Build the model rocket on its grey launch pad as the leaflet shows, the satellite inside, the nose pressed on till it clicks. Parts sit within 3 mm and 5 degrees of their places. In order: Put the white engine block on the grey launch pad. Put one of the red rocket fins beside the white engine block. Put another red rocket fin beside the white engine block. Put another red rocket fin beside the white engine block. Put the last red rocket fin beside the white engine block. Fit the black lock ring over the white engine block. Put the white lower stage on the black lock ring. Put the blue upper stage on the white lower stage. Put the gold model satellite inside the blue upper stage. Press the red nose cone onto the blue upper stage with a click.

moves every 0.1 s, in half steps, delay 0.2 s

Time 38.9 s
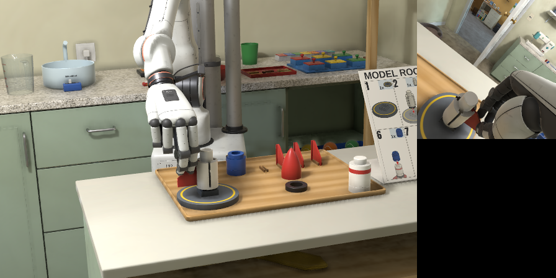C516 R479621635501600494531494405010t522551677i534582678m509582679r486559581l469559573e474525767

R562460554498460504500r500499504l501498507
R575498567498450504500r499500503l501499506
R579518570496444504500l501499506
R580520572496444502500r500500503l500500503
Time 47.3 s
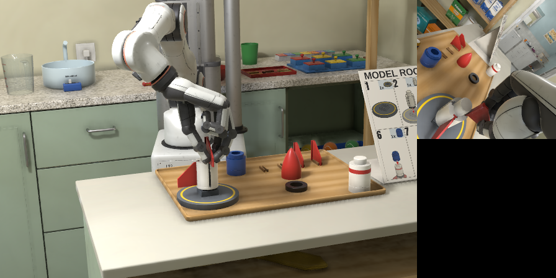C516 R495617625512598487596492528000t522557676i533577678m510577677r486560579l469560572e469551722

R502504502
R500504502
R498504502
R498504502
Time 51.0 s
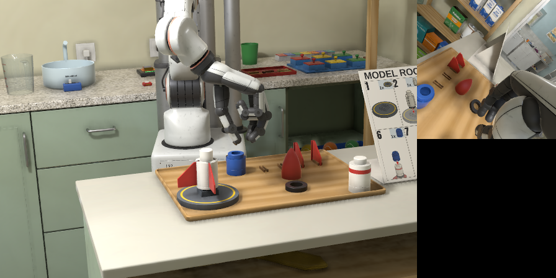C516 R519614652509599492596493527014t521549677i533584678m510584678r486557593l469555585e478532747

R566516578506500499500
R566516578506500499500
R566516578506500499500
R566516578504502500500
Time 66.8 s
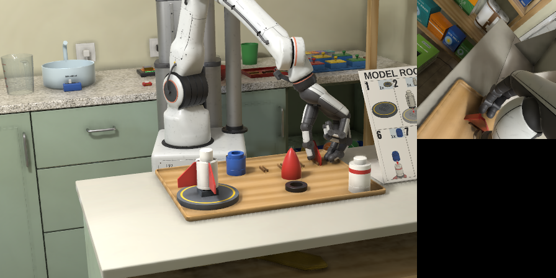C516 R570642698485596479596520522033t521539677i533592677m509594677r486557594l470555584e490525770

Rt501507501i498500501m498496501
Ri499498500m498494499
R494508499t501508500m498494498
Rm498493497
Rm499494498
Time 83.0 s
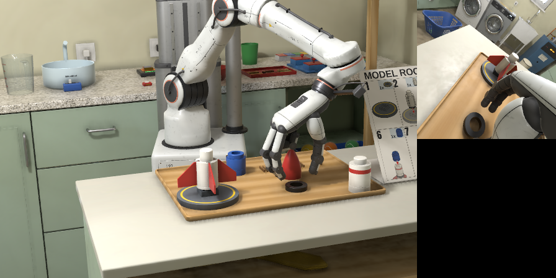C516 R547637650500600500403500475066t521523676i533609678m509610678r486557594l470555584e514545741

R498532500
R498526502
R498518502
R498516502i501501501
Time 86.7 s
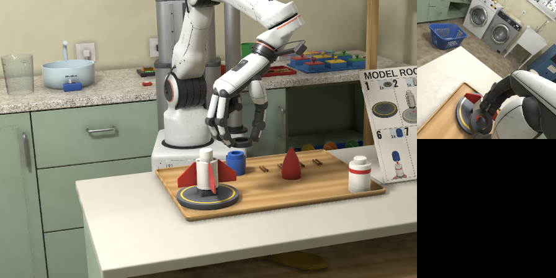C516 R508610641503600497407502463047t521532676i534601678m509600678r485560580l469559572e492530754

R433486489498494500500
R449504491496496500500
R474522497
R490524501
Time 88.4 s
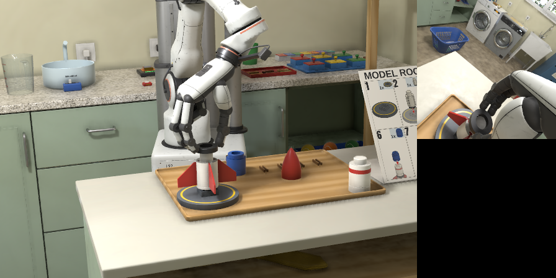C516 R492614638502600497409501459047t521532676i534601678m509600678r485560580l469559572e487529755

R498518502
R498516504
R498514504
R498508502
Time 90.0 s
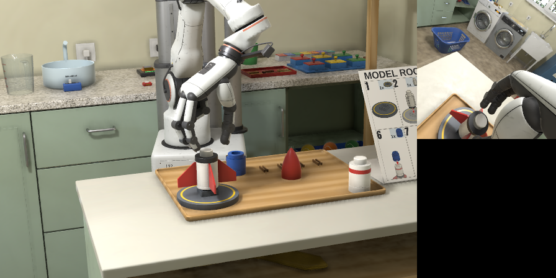C516 R497609639502600497409501458063t521524677i534609678m509608678r486559583l469557575e488529756

R597510506502494500500l501500505
R597514508502494500500r500501505l500500502
R597514508502494500500r500500503l500500503
R597512508502494500500r500500503
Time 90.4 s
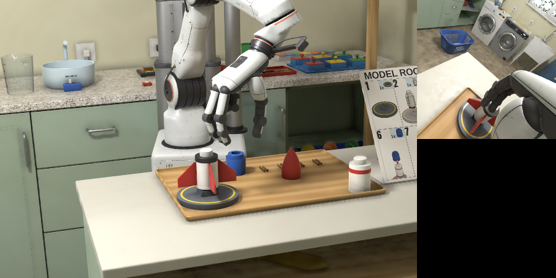C516 R518610640501600498411500454066t521523676i534610678m509610678r486557590l469556582e495532752

R597512508500494498500r500500502
R597512506500494498500
R597512508502494500500r500500501
R597512508502494500500
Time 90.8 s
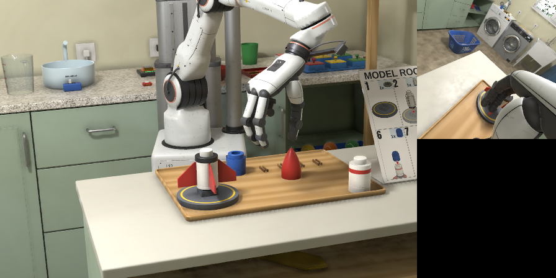C516 R540613642500600498413500451066t521523677i534610678m509610678r486557593l469556584e505537747

R595512509500494498500
R595512507500494498500
R593512507502494498500
R589512507502494498500
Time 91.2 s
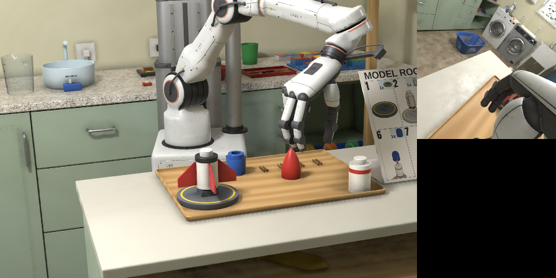C516 R562616643500600499415499447066t521523677i534610678m509610678r486557594l469556584e517546742

R579512506
R567512505500496500500
R549518505
R530520503500498498500
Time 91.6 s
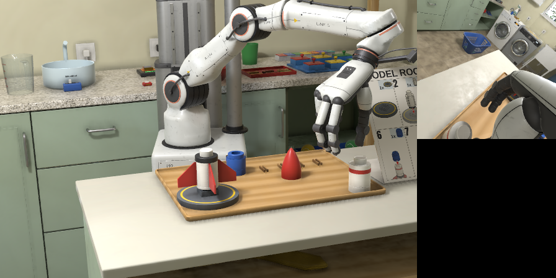C516 R580619645499600500417499444066t521523677i534610678m509610678r486557594l469556584e529559738

R512512501
hold
hold
hold
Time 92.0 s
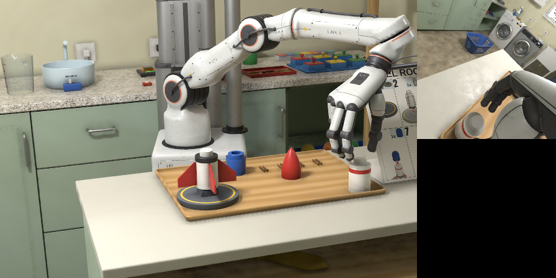C516 R584622645499600500417500444066t521523677i534610678m509610678r486557594l469556584e532563737

R498498502
R498498502500490500500t500501500i499499500m500499500
R498496500500476500500
R498494500498462498500i500499500
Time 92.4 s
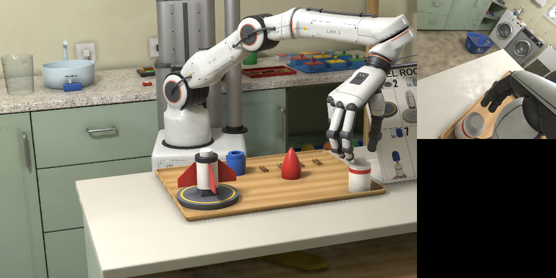C516 R584623645499600500419500441066t521523677i534610678m509610678r486557594l469556584e531561738

R496494500498450498500
R496494502498442498500
R498494500498440498500
R498494500498444498500
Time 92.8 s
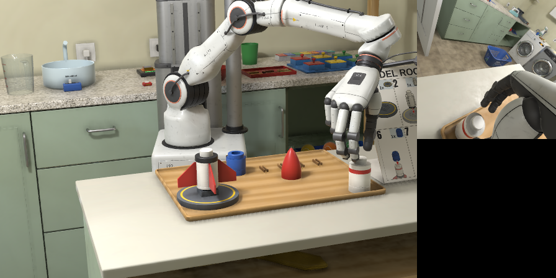C516 R584622644499600500445500416064t521524677i534609678m509609678r486557594l469556584e522547745

R496494500498450498500
R496494500498458498500
R498496502498466498500
R498496500498478498500
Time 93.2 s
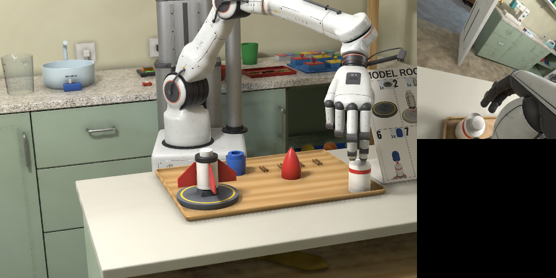C516 R584622644499600500481500402064t521524677i534609678m509609678r486557594l469556584e513539750

hold
R498496502500498498500
R498498502
hold
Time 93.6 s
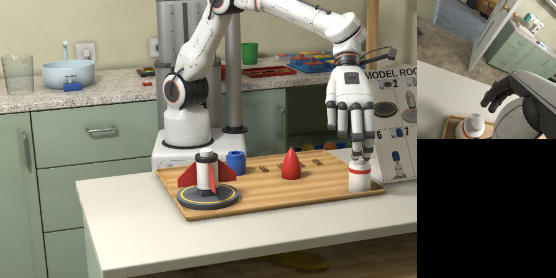C516 R584622644500600500491500400064t521524677i534609678m509609678r486557594l469556584e511537751

R498508500
R498526500500502500500
R496544500
R496552500
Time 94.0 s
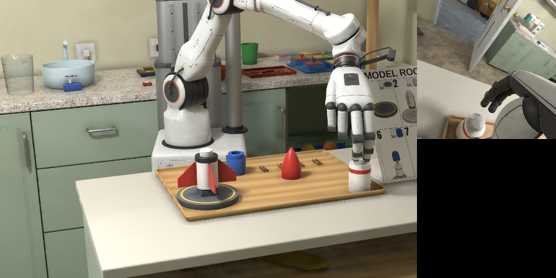C516 R584624644500600500490500400064t521524677i534609678m509609678r486557594l469556584e511538751

R498546502
R498536502
R498524502
R498510502
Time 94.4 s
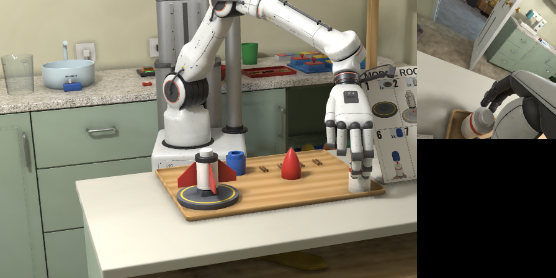C516 R583635644500600500490500400064t521524677i534609678m509609678r486557594l469556584e513539749

R498500502
hold
hold
hold
Rt500503500i500497500m500497500
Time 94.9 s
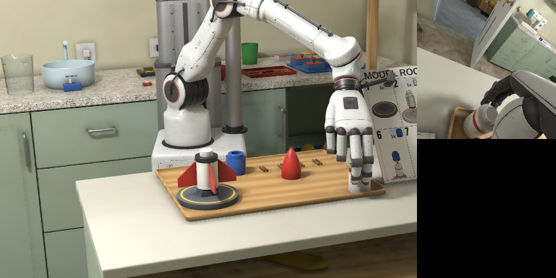C516 R583637644500600500490500400064t521524677i534609678m509609678r486557594l469556584e513540749

Rt500505500i500495500m500495500
Ri500495500
Rt500504500i500495500m500495500
Rt500504500i500495500m500495500
Ri500495500m500495500
Rt500504500i500495500m500495500
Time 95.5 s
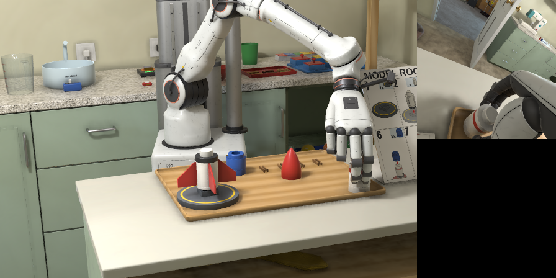C516 R583637644500600500490500400053t522529677i534603678m509603678r486557594l469556584e513540749

Rt500499500i500499500m500495500
Rm500495500
Rt500501500i499498500m500501500
Rt500512498i499494499m500498499r500500498l501500499
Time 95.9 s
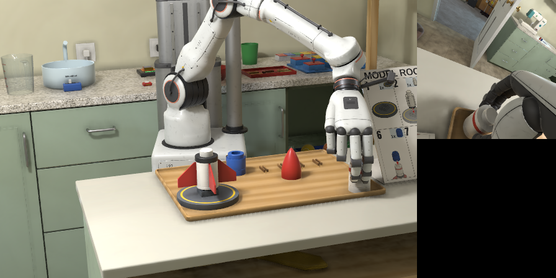C516 R583637644500600500490500400047t521530677i534600678m509597678r486557594l469556584e513540749

Rt501522496i499490498m500494497r500500496l501501496
R498494502t502527494i499487497m499488496r500500496
R498480502t503525494r500500496l501501496
R498462502t503525494i498485496m499487496r500500496l501501497
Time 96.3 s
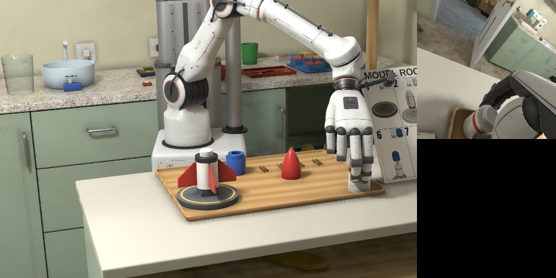C516 R583637644500600500490500400044t521533676i534599678m509596677r486557591l470557582e513540749

R498452502m500488496r500500496l501501497
R498452502r500501496l500501497
R498470502r500501496l500501497
hold
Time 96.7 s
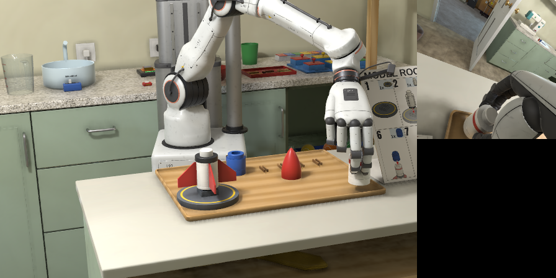C516 R583629644500600500490500401043t521533677i534598678m509595677r486557586l470558578e511538750

R498498500i498486497r499501496l500501497
hold
R498496502
Rr500502498l500500499
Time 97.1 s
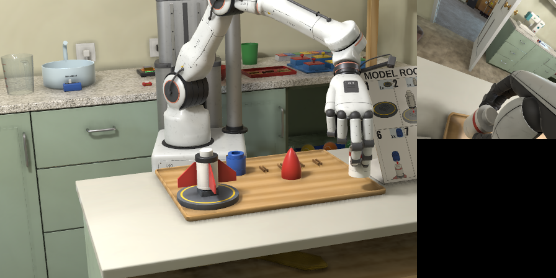C516 R583627644500600500490500400043t521533677i534598678m509595677r486558582l469559574e511538750

hold
hold
hold
R472488501500508500500
R446478499500516500500
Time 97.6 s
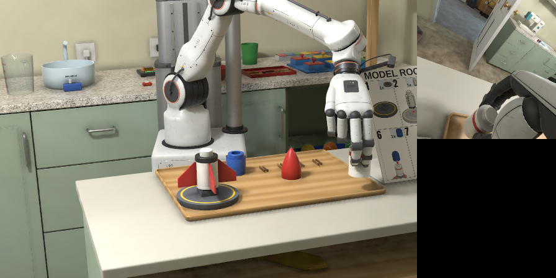C516 R583627644500600500490500400043t521533677i534598678m509595677r486560579l469559573e511538750

R424470500500520498500
R409468499500524498500
R401466498500526500500
R397464496502526502500
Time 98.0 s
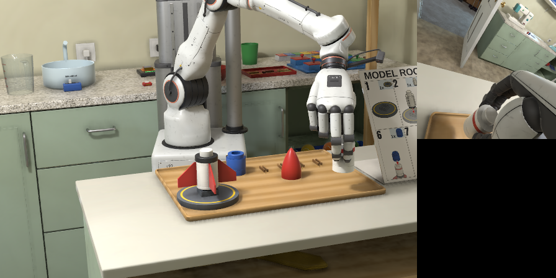C516 R568621643502600499475500403043t521533677i534598678m509595677r486560579l469559573e504534754

R397464496502528502500
R395464496500528502500
R395464496500528502500
R397464498500528502500
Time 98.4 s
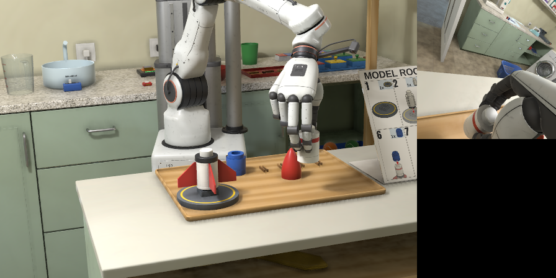C516 R546614642502600499456500410043t521533677i534598678m509595677r486560579l469559573e496529758

R397464496500528502500
R397464496500528502500
R397464496500528502500
R397464498500528502500
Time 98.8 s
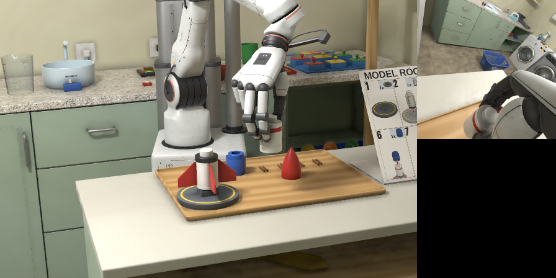C516 R524606641502600499438500421043t521533677i534598678m509595677r486560579l469559573e490527761

R399466498500526502500
R403470498500526502500
R413480497500524502500
R427494497500520502500
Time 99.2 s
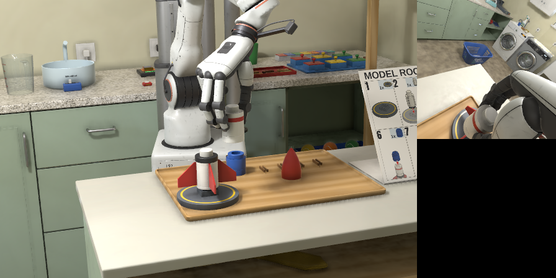C516 R502599640502600498424500436043t521533677i534598678m509595677r486560579l469559573e486526763

R454514499500512502500
R478528500500506502500
R494522501
hold
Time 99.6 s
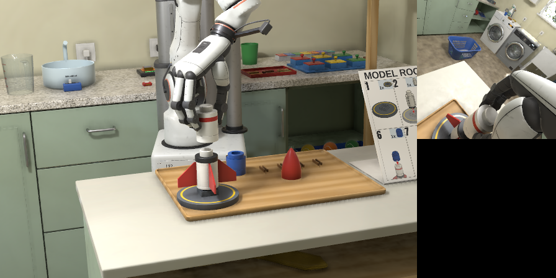C516 R492602639502600498417500444043t521533677i534598678m509595677r486560579l469559573e484526762

hold
hold
R498500500
R496504498
R496506500
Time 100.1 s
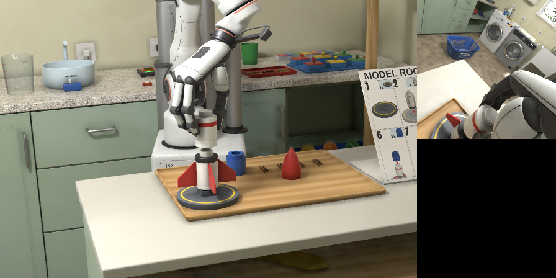C516 R492603639501600498417500444043t521533677i534598678m509595677r486560579l469559573e484526761

R498506502
R498506502
R498508502
R498512502
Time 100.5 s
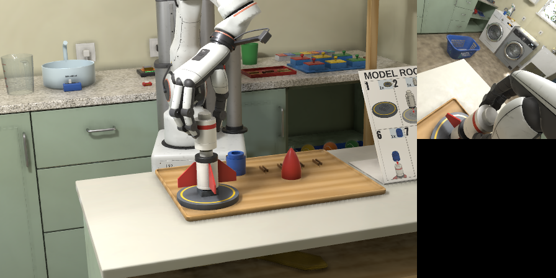C516 R491605639501600498417500444043t521533677i534598678m509595677r486560579l469559573e484526761

R500514502
R500514502
R498510502
R498504502
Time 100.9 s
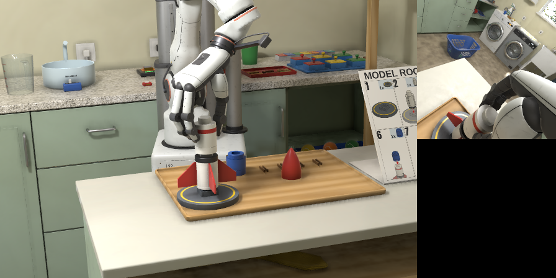C516 R491608639501600498417500444043t521533677i534598678m509595677r486560579l469559573e485527760

R498500502
hold
hold
Rt501513498i499492499m500495499
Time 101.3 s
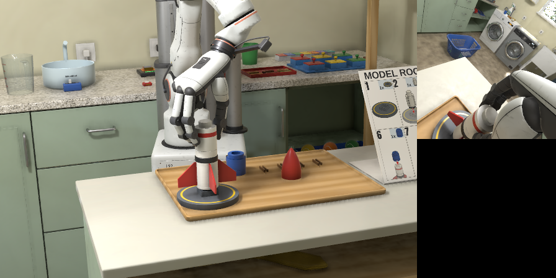C516 R491609639501600498417500444043t521533677i534598678m509595677r486560579l469559573e485527760

R498496502t499500500i500499500m500499500
Rt500499500i500501500m500501500
R498492502t500499500i500502500m500502500
R498474502t500499500i500502500m500502500
R498452502t500498500i500503500m500503500
R498430502t500492500i500508500m500510500r500500504l501498503
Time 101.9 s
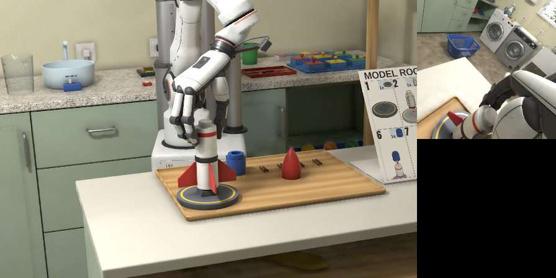C516 R491608639501600498417500444048t521530677i534600679m509598678r486560579l469559573e484527761

R503420508m500510500r500498505l500498504
R513430533t500496500m500508500r500496506l501497508
R526456562r500498507l500499505
R534502579i499501499
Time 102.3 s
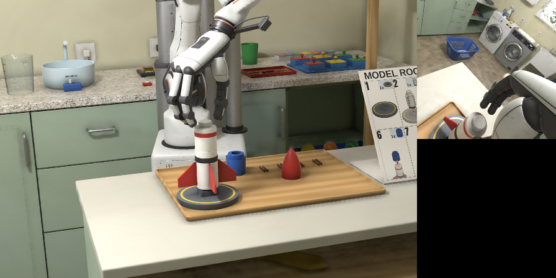C516 R492593640501600498417500444063t521523677i534608679m509607678r486559584l469557576e484525764

R536538583502498500500r500500506l501500502
R537556585r500500503l501500502
R537556585504500500500r500500503l501500502
R537556585r500500502l500500502
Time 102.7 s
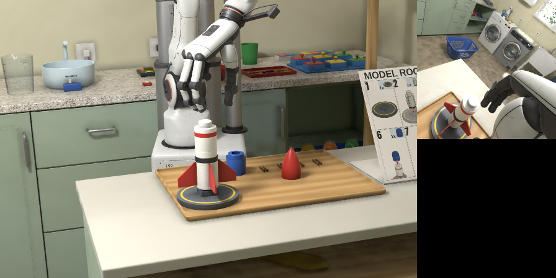C516 R499595657501600497418499443064t521524677i533609678m509609678r486557591l469556581e481523777

R536558583l500500502
R534564579504500500500
R529570567l501499501
R521576548504500500500l501499501
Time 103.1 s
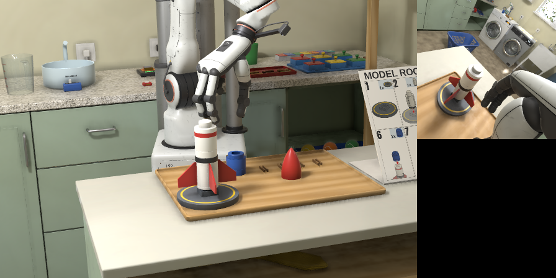C516 R508608675500600498418499443064t521524677i533609678m509609678r486557594l469556584e477522785

R513574529504500500500
R503562512
R500546504
R498526502
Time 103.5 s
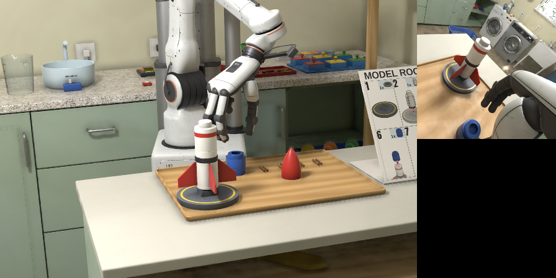C516 R512624684500600499418499443064t521524677i533609678m509609678r486557594l470555585e478522784

hold
hold
hold
hold
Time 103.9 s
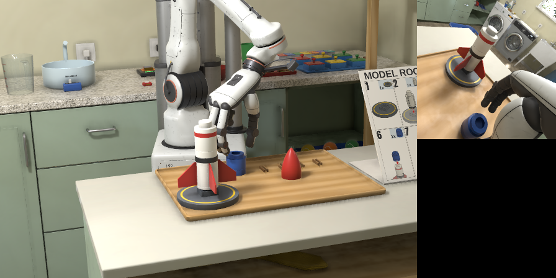C516 R512628684500600500418500443064t521524677i533609678m509609678r486557594l470555585e479522783

hold
R498500498
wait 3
R496514502
R492532505
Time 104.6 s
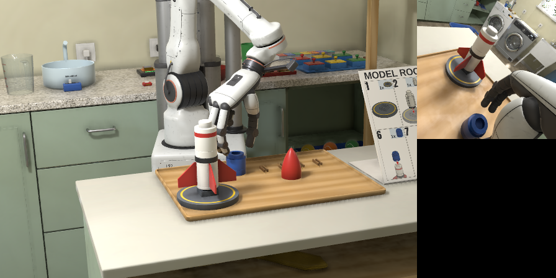C516 R512629684500600500418500443064t521524677i533609678m509609678r486557594l470555585e479522783

R494544505
R496544502
R498538500
R498528500
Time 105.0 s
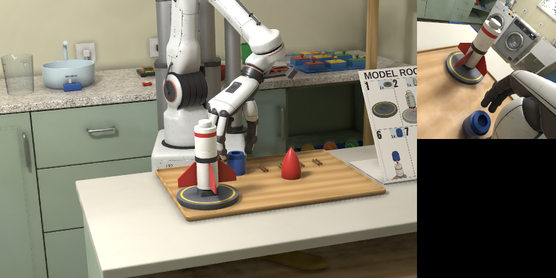C516 R511636684500600500418500443064t521524677i533609678m509609678r486557594l470555585e481523780

R498514502
hold
hold
R500498500
